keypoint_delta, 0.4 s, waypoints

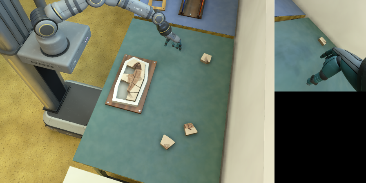R 200 978 835, 0 100 0, 91 0 -42, 51, tips 13 -4 105, 13 83 106, 5 36 62. Base. Camera 1025, 0 87 49, 100 0 0

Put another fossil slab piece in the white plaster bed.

R500500500504500498496501502t500500500i500500500m500500500 B564500500
